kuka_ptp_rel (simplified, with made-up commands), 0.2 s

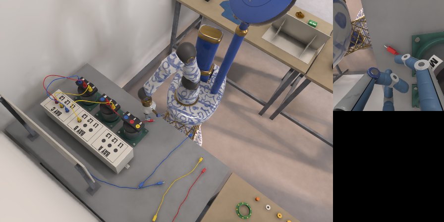R joints 14 13 -24 137 11 41 5, 280 -151 89, -10 12 -99, 61 -78 -16, 34, tips 0 28 103, 20 11 146, -20 12 147. Torso joints 512. Base. Camera 963 143 1488, -47 -13 -87, -42 91 8

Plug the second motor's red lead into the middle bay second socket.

PTP_REL {A1 0.64, A2 3.35, A3 1.28, A4 1.10, A5 2.57, A6 -3.94, A7 -1.58}
GRIP(32.9)
